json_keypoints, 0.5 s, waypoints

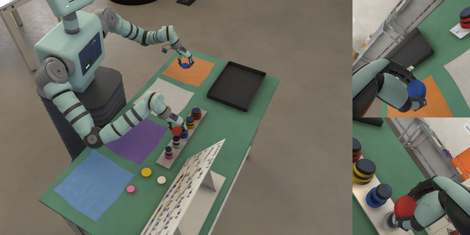R 574 -152 100, 1 0 -100, 100 5 1, 41, tips 13 11 104, 18 64 105, 4 65 105. L 484 273 127, 0 0 -100, -100 -4 0, 33, tips 13 -16 104, 18 -60 105, 4 -62 105. Base. Camera 811 -901 1103, -20 62 -76, 95 31 0
{"right": {"points": [573.2, -152.2, 219.9, 543.6, -153.3, 99.7, 604.2, -150.6, 100.1], "thumb": [12.8, 11.2, 104.4], "index": [17.7, 63.9, 105.2], "middle": [3.7, 64.8, 105.5]}, "left": {"points": [483.8, 273.4, 246.6, 457.4, 272.2, 126.6, 510.1, 274.5, 126.6], "thumb": [13.1, -15.6, 104.4], "index": [18.0, -60.1, 105.2], "middle": [4.2, -61.7, 105.1]}, "base": [0.0, 0.0, 0.000]}

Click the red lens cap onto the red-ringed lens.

{"right": {"points": [596.0, -59.7, 218.2, 575.0, -63.0, 97.9, 619.8, -56.8, 98.4], "thumb": [14.7, 43.2, 96.4], "index": [16.7, 44.4, 100.2], "middle": [3.6, 53.4, 102.0]}, "left": {"points": [483.8, 273.8, 246.5, 465.1, 272.9, 126.5, 502.3, 274.4, 126.5], "thumb": [15.1, -37.3, 99.2], "index": [17.1, -46.0, 101.3], "middle": [3.8, -54.0, 103.1]}}
